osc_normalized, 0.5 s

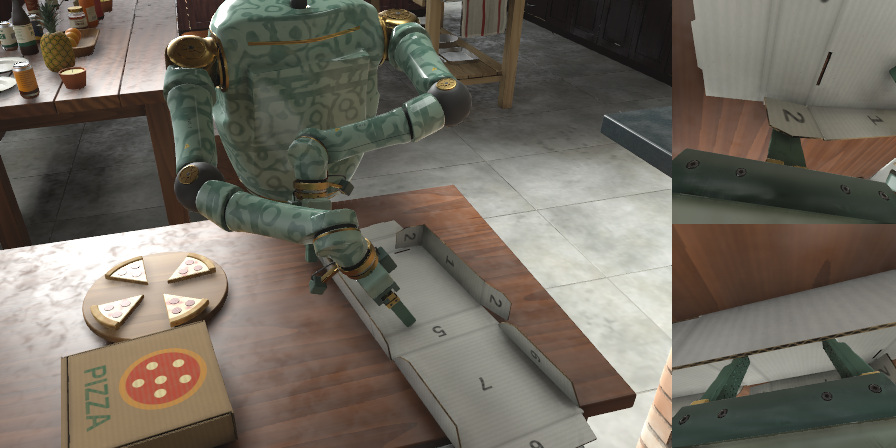R 609 -39 18, 1 52 -85, -100 1 0, 94. L 414 -120 24, 31 -17 -94, 95 -2 32, 0. Base. Camera 1359 -466 718, -78 33 -53, 41 91 -3

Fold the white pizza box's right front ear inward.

[0.000, 0.000, 0.000, 0.000, 0.000, 0.000, -0.72, 0.123, 0.337, 0.028, 0.000, 0.000, 0.000, 1.00, 0.000, 0.000, 0.000]
